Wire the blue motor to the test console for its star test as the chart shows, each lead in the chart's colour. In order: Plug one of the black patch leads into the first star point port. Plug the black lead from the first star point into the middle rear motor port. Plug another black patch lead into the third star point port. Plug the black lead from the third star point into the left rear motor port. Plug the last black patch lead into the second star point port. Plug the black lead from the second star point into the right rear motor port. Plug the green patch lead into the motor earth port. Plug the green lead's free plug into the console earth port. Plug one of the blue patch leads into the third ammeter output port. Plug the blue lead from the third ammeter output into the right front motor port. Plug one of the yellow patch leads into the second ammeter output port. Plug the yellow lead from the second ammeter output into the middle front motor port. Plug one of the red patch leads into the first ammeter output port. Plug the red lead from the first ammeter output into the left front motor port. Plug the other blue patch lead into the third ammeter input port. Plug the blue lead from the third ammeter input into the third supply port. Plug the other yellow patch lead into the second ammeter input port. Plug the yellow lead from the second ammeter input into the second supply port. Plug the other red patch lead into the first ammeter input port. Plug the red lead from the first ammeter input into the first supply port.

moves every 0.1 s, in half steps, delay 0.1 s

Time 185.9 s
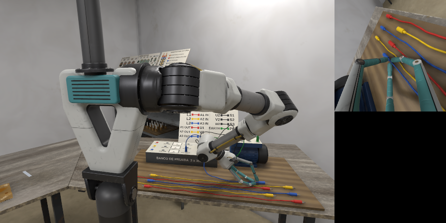C512 R600634463577563489438578509010t500487700i509504698m491504698e590535413

Rt500505500
Rt500506500i496500501m504500501
Rt500505500i496500501m504500501
Rt500505500i496500501m504500501
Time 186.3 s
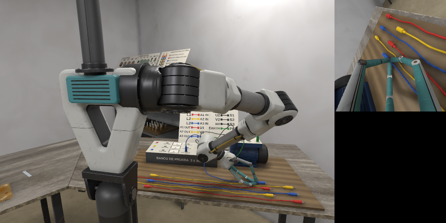C512 R600634463577563489438578509003t500492700i507502700m493502700e590535413

Rt500506500i494499500m506499500
Rt500507499i493498499m507498499
Rt500508499i492498499m508498499
Rt500505498i495499498m505499498
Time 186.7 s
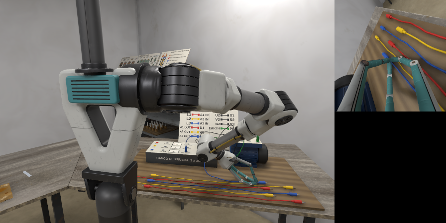C512 R600634463577563489438578509001t500494701i507502701m493502701e590535413

Rt500514495i485494494m515494494
Rt500522491i475488488m525488488
R500500498t500527488i469484484m531484484
R500494498t500521491i477488489m524488489
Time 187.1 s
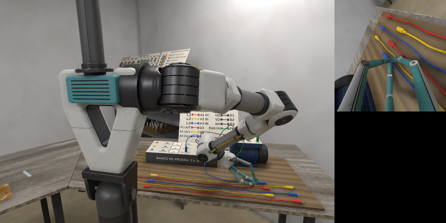C512 R600634463577563489438578509000t500495701i505502701m495501700e590535413

R500486498t500515494i484492493m516492493
R500470498t500512496i488494495m512494495
R498450498i487493495m513493495e512474488
R496424498t500512496i485492494m515492494e516462484
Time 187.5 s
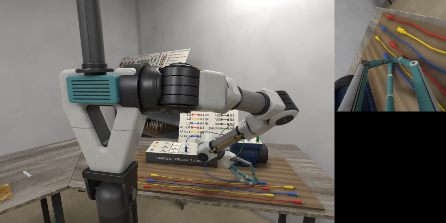C512 R601632463577563489438578509000t500496701i505503701m495503701e591533412

R496410498t500513495i484490493m516491493e518458480
R496426498t500514494i483490492m517490492e516466480
R498454498t500515493i481489491m519489491
R498480498t500516493i480488490m520489490
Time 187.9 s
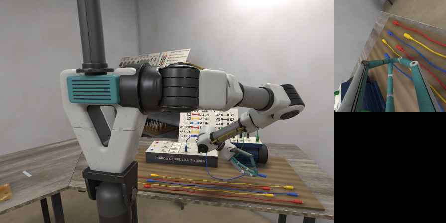C512 R600621463577563489437577509000t500497700i505503701m495503701e593527409

Rt500517493i478487490m521488490
Rt500518493i477486489m523487489
Rt500519492i476485488m524486488
R498492500t500520491i475485487m525485487
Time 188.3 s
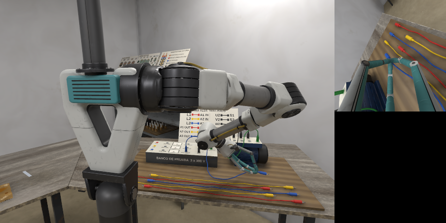C512 R600619463577563489437577509000t500497700i505503701m495503701e593527409

R498472504506506502500t500521491i473484486m527485486
R500448512512514504500t500522490i472483485m528484485
R500430520522524508500t500523490i471482484m529483484
R503420528528530509500t500524489i470482483m530482483
